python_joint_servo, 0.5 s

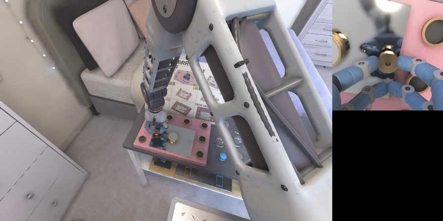R joints -44 49 108 0 23 -58, 626 367 53, 0 0 -100, -21 98 0, 20, tips 19 -17 146, 18 19 146, -18 6 142, -18 -6 142. Torso joints 485. Base. Camera 247 211 672, 62 18 -76, 28 -96 0
arm.servo_j([-0.763, 0.853, 1.882, 0.000, 0.406, -1.016])
arm.gripper.move(0.020)
arm.move_thumb(0.019, -0.017, 0.146)
arm.move_index(0.018, 0.019, 0.146)
arm.move_middle(-0.018, 0.006, 0.142)
arm.move_ring(-0.018, -0.006, 0.142)
torso.move(0.485)
base.move(0.000, 0.000, 0.000)

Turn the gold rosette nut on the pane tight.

arm.servo_j([-0.747, 0.833, 1.940, 0.001, 0.367, 0.103])
arm.gripper.move(0.005)
arm.move_thumb(0.018, -0.001, 0.139)
arm.move_index(0.018, -0.005, 0.136)
arm.move_middle(-0.018, -0.005, 0.137)
arm.move_ring(-0.018, 0.004, 0.137)
